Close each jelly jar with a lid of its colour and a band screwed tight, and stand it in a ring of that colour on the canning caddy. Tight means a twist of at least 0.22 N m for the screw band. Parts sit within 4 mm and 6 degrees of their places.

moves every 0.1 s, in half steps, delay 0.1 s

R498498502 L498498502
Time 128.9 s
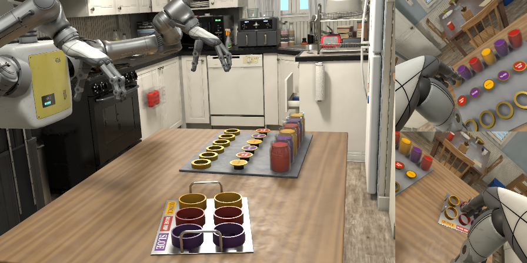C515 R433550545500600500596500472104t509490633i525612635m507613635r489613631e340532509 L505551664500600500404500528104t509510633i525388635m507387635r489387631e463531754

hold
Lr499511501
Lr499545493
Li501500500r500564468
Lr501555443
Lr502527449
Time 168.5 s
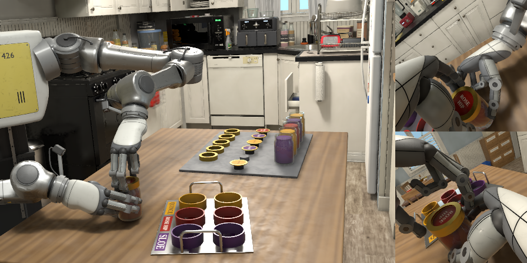C515 R449610515567547558565500424052t513516634i526584635m507585635r489546560e311592499 L450598516499600501495499600070t512492634i526407635m506407636r489457571e485546622

Rt504541488 L496498498498400498500
Rt504541488 L496498500498404498500t500497500i500503500m501503500
Rt504541488 L496498500500418498500t501495500i500505500m501505500
Rt504541488 L496498500500440498500t501495500i500505500m500505500
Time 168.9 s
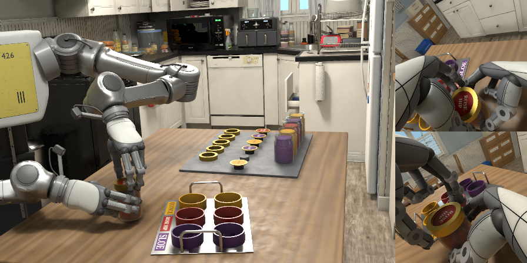C515 R449610515567547558565500424052t513516634i526584635m507585635r489546560e311592499 L450598515499600499433500574065t512490634i526409635m507409636r489457571e480556610

Rt504541488 L496496502500468496500t501495500i500505500m500505500
Rt504541488 Lt501496500i500505500m500505500
Rt504541488 L498498502t501496500
Rt504541488 Lt500497500i500501500m500502499
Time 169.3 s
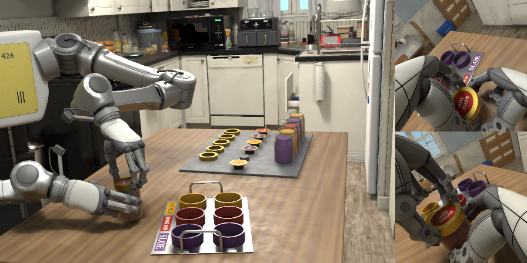C515 R449610515567547558565500424052t513516634i526584635m507585635r489546560e311592499 L450598515500600499423501564057t513486634i526414635m507414636r489457571e479558606

Rt504541488 L498498500500508500500t501480497i499508499m499509497r500499498
Rt504541488 L496498500500530500500t503464492i498516497m499516495r500500497
Rt504541488 L496498502500554500500t504457488i498521496m499520494r500500497e520474543
Rt504541488 L498498504500578500500t504459488r500500497
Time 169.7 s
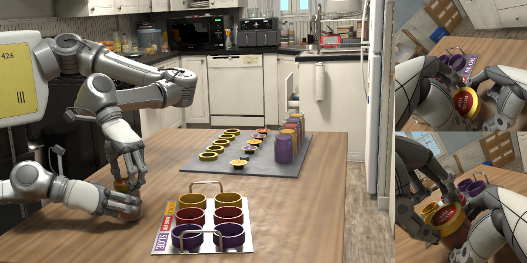C515 R449610514567547558565500424052t513516634i526584635m507585635r489546560e311592499 L449598515500600500438500579053t513484634i525415635m506415635r489457569e481556611

Rt504541488 L498498502500592500500t504457487i498523496m500522494r500500497
Rt504541488 L498498502500598500500t504458487r500500497
Rt504541488 L498498502500600502500t504458487r500499497
Rt504541488 L498498500498600502500t504457487r500499497
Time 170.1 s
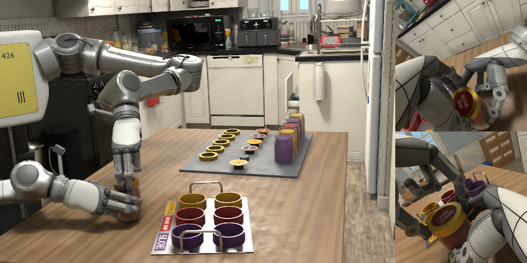C515 R449610515567547558565500424052t513516634i526584635m507585635r489546560e311592499 L449598516501600501505499600053t513484634i526415635m506415635r489456565e485545622

Rt504541488 L498500500498598502500t504457487r500499497
Rt504541488 L498500500498596502500t504457487r500499497
Rt504541488 L498498500500594502500t504457487
Rt504541488 L496498500500596500500t503457487r500499498
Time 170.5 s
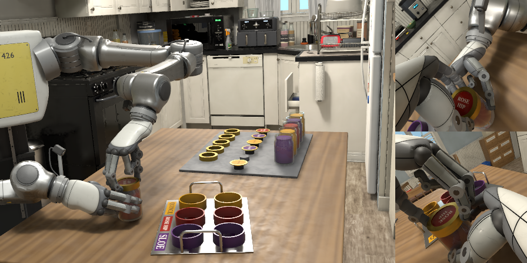C515 R449610515567547558565500424052t513516634i526584635m507585635r489546560e311592499 L450598516501600500569499572053t513484634i526415635m506415635r489455561e486536617

Rt504541488 L494498500500598500500t503457487r500499499
Rt504541488 L494498500500600502500t503457487
Rt504541488 L494496500502596502500t503457487
Rt504541488 L494496500502582500500t503457487
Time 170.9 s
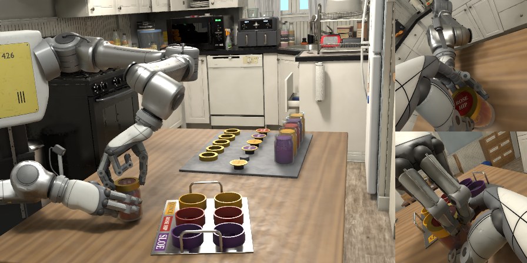C515 R449610514567547558565500424052t513516634i526584635m507585635r489546560e311592499 L450598515500600499600500508053t513484634i526415636m506415635r489454560e481540601

Rt504541488 L494496502502562500500t503457487e471500433
Rt504541488 L494496504500536500500t503457487
Rt504541488i498480496m500481495 Lt503457487m501520494
Rt504540489i498481496m500482496 Lt503457487
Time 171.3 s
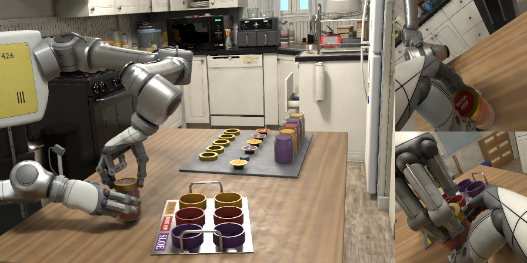C515 R449610514568547557564500423052t513515634i525583635m507584634r489546560e311593500 L450598515500600499598500481052t513484634i525415636m505416635r489454560e478539593

Rt504540489m500483496 Lt503457487
Rt502529494i499487498m500488498 Lt502458487
Rt500509500i500496500m500496500 Lt502458487
R498498502500494500500t500500499i500501500m500501500 Lt502458487
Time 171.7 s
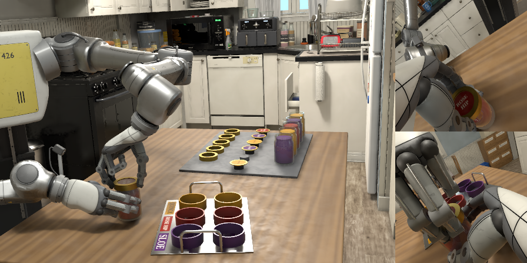C515 R449610514568547557564500423054t512513634i525583635m507584635r489546560e311593500 L449598515500600499598500481052t513484634i525415636m506416635r489454560e478539593

Rt500500499 Lt502458487
R492498498i500501500m500501500 L498492500t502458487
R479498485t500500501i500501500m500501500 L498472500500500500500t502459487i498522495m499519494
R465498472500500500500t500498500i500503500m500503500 L504452500500492498500t502459488
